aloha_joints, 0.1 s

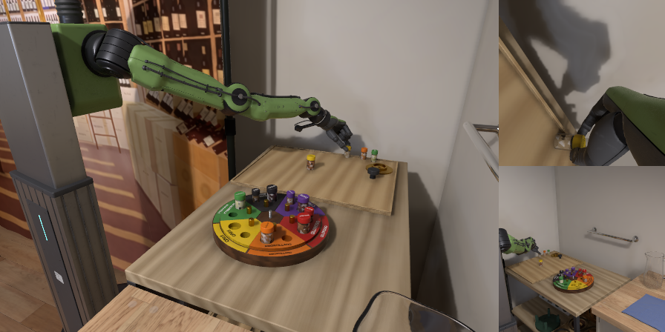R joints 53 34 26 -33 -32, 653 -628 50, -2 -67 -74, 100 -3 0, 7, tips 15 32 124, 16 64 125, 6 44 68, -10 40 59. Torso joints 742. Base. Camera -471 -954 444, 76 52 -38, 56 -83 -2
[0.933, 0.587, 0.451, -0.580, -0.558, 0.07, 0.015, 0.032, 0.124, 0.016, 0.064, 0.125, 0.006, 0.044, 0.068, -0.010, 0.040, 0.059, 0.742, 0.000, 0.000, 0.000]

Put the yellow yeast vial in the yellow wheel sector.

[0.936, 0.586, 0.442, -0.574, -0.560, 0.00, 0.016, 0.044, 0.121, 0.017, 0.053, 0.122, 0.006, 0.044, 0.065, -0.010, 0.041, 0.057, 0.747, 0.000, 0.000, 0.000]
